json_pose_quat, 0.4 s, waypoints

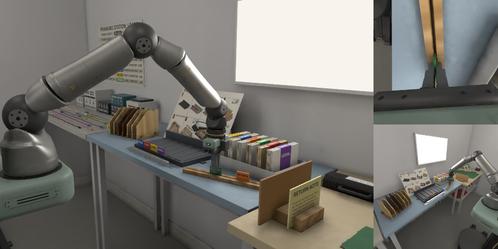R 611 -167 836, 0 0 -100, 94 34 0, 3. Base. Camera -142 -975 1238, 60 77 -21, 79 -61 0
{"arm": {"position": [0.611, -0.167, 0.836], "rotation": [0.000, -0.576, -0.817, 0.000], "gripper": 0.003}, "base": [0.000, 0.000, 0.000]}

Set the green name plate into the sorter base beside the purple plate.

{"arm": {"position": [0.611, -0.163, 0.866], "gripper": 0.000}}
